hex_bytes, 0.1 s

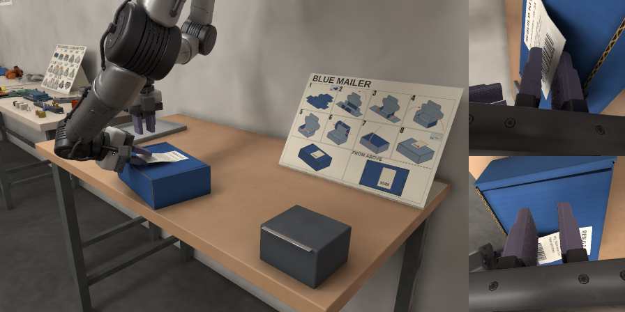R -249 271 982, 0 100 -1, 81 0 59, 24. L -229 313 867, 73 43 53, -35 91 -25, 13. Base. Camera 409, 0 34 94, 100 0 0

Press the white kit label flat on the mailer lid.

800800800800800800BFE7FA825776800800800DBD800800800
